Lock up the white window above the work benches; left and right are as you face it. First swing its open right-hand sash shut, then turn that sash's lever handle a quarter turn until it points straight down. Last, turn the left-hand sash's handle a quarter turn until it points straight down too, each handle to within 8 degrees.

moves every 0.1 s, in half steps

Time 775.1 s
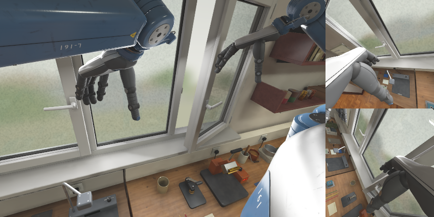C532 R583552412501600499415501553136t521485675i530648677m506649678r482650673l460647646e703548385 L469568355500600500585500447136t521515675i530352677m506351678r482350673l460353646e434514242

R502498495 L502498495
R502498504500502500500
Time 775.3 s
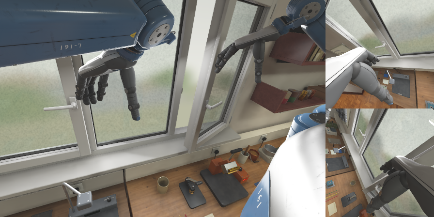C532 R583552412501600499415501553136t521485675i530648677m506649678r482650673l460647646e703548385 L469568355500600500585499447136t521515675i530352677m506351678r482350673l460353646e434514242

R504500516503506501500
R509502531503512501500
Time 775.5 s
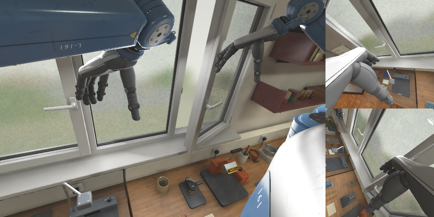C532 R584552414501600500416501555136t521484675i530648677m506649678r482650673l460647646e703548385 L469567355500600500585499447136t521515675i530352677m506351678r482350673l460353646e434514242

R517502543503518501500
R520500553505522502500
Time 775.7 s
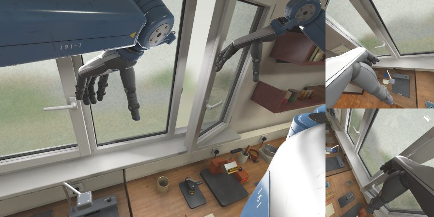C532 R586553420500600500421500561136t521484675i530648677m506649678r482650673l460647646e704547383 L469568355501600500585499447136t521515675i530352677m506351678r482350673l460353646e434514242

R514498558508526503500
R495500552508524503500
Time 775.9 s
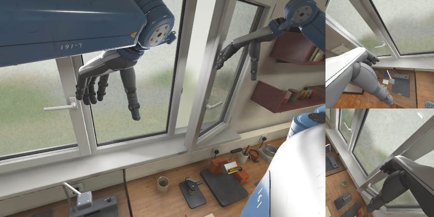C532 R587553426500600502427498568136t521484675i530648677m506649678r482650673l460647646e705546382 L469567355500600500585499447136t521515675i530352677m506351678r482350673l460353646e434514242

R475502539511522504500
R456508533516520505500
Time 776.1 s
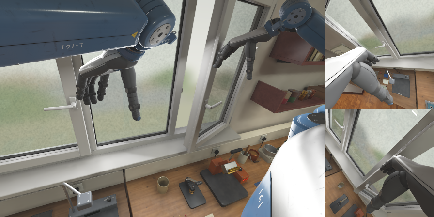C532 R584553430499600506432495573136t521484675i530648677m506645679r482650673l460647646e704544383 L470567355500600500585500447136t521515675i530352677m506351678r482350673l460353646e434514242

R446512536522522509500e474490533
R443518542523524511500m499505499e471492537
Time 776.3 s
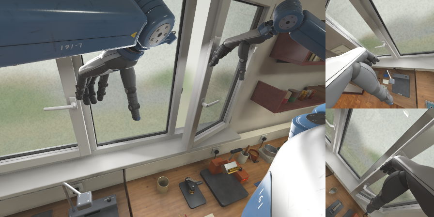C532 R578555435497599513438488577136t521484675i530648677m506647678r482650673l460647646e702542386 L469567355500600500585500447136t521515675i530352677m506351678r482350673l460353646e434514242

R443518547525524510500
R448518548527524509500m499504499
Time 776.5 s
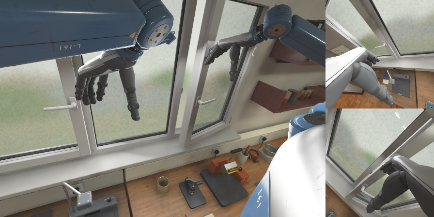C532 R573557441496598522445480581136t521484675i530649677m506649678r482650673l460647646e699541390 L469568355501600500585499447136t521515675i530352677m506351678r482350673l460353646e434514242

R453516548527522509500
R456516547526520507500m500501500
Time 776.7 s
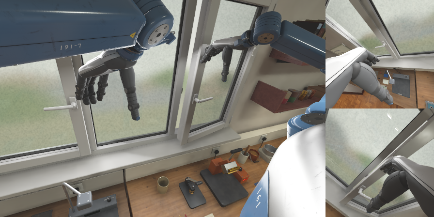C532 R569558446496596528451473583136t521484675i530649677m505650678r482650673l460647646e696540394 L469568356501600500585499447136t521515675i530352677m506351678r482350673l460353646e434514242

R460518545528520506500m500499500
R463518546527520504500
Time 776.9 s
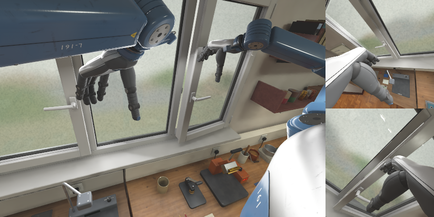C532 R565560452496593537457465583136t521484675i530649677m505650678r482650673l460647646e691540399 L469567355500600500585500447136t521515675i530352677m506351678r482350673l460353646e434514242

R463518546527520504500m501499500
R463518548526520503500
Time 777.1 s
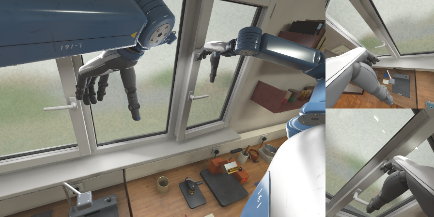C532 R561562459498588547465455582136t521484675i530647677m506650678r482650673l460647646e686541405 L469567355500600500585500447136t521515675i530352677m506351678r482350673l460353646e434514242

R464520549528518502500
R470518547525516501500i500502499
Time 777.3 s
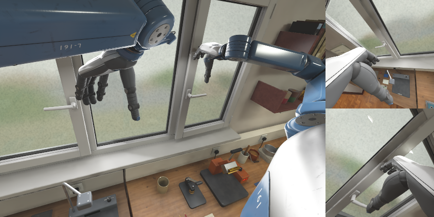C532 R557564464501583555470448580136t521484675i530648677m506649678r482650673l460647646e680543411 L469568355500600500585500447136t521515675i530352677m506351678r482350673l460353646e434514242

R477514539522514500500
R483510529518512500500
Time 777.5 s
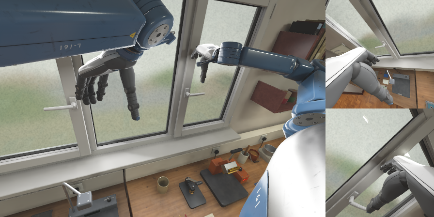C532 R555565469504579561474442577136t521484675i530649677m506649678r482650673l460647646e675547416 L469568356500600500585499447136t521515675i530352677m506351678r482350673l460353646e434514242

R486506521515510499500
R491504513511506499500i500503499
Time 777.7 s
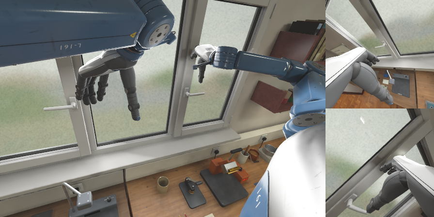C532 R554565471505576565476438575136t521484675i529642678m506649678r482650673l460647646e672549419 L469567355500600500585500447136t521515675i530352677m506351678r482350673l460353646e434514242

R496504511504504498500i501505499
hold
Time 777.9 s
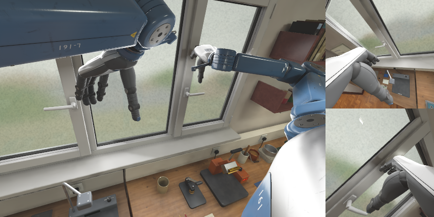C532 R554566471506575566476437574136t521484675i529641679m506649678r482650673l460647646e670551420 L469567354500600500585500447136t521515675i530352677m506351678r482350673l460353646e434514242

Ri502510497
Ri502512496
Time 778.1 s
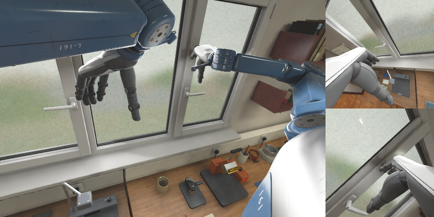C532 R554566471506575566477436573136t521484675i529640679m506649678r482650673l460647646e670551421 L469567355500600500585500447136t521515675i530352677m506351678r482350673l460353646e434514242

R502506508500502500500i502514495 L498500501
R501518506510502506500i502516494 L489504501504506503500
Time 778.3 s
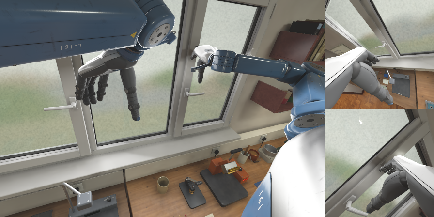C532 R554566471505573568477435572136t521484675i529640679m506649678r482650673l460647646e670551421 L469567355500600500585500447136t521515675i530352677m506351678r482350673l460353646e434514242

R503532505520504512500i502518493 L479510502506512504500
R506544504523504515500i502519493 L465516502507516505500
